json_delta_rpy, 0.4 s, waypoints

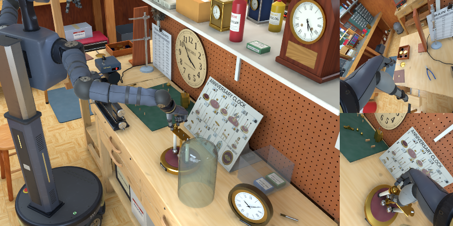R 85 -764 178, 0 0 -100, 98 -21 0, 15, tips 14 25 124, 15 69 126, 7 43 73, -10 40 66, -21 39 59. L 540 176 456, 0 0 -100, -100 0 0, 96, tips 15 12 123, 21 -106 124, 4 -106 125, -13 -107 122, -28 -104 102. Base. Camera -1114 -1381 1111, 74 40 -54, 48 -88 0

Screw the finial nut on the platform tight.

{"right": {"position": {"x": 0.7, "y": 0.7, "z": 0.4}, "rotation": {"roll": 0.2, "pitch": 0.2, "yaw": 45.1}, "thumb": {"thumb_x": -0.7, "thumb_y": -0.2, "thumb_z": 0.0}, "index": {"index_x": 0.0, "index_y": -1.0, "index_z": -0.3}, "middle": {"middle_x": -1.0, "middle_y": 0.9, "middle_z": 0.8}, "ring": {"ring_x": 0.0, "ring_y": 0.0, "ring_z": 0.1}, "little": {"little_x": 0.4, "little_y": 0.0, "little_z": 0.6}}, "left": {"position": {"x": 0.4, "y": -0.2, "z": -0.2}}}
